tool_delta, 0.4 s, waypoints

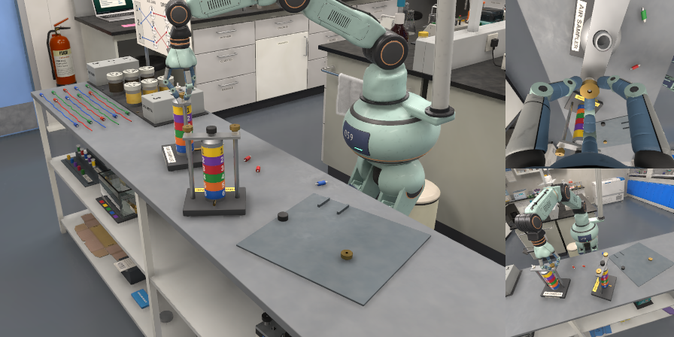R -228 528 1627, -1 100 0, 100 1 -1, 26, tips 0 -21 147, 18 11 147, -18 10 146. Base. Camera 783, -1 44 90, 100 2 0

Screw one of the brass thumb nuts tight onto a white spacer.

R500500500500500523482t500510496i487492493m512493494 B500500500
